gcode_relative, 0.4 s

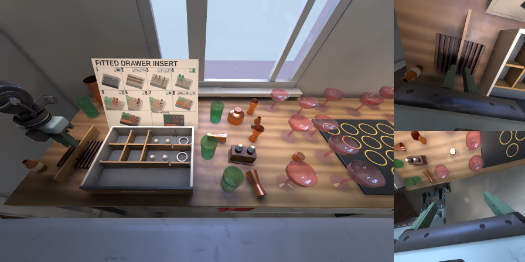R 279 -413 374, 0 0 -100, 0 -100 0, 110. L 452 460 89, -1 0 -100, -7 -100 0, 19. Base. Head 0 52. Camera 193 0 494, 62 0 -79, 0 -100 0

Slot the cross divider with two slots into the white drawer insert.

T2 G91 G1 X-0.7 Y4.1 Z-2.8
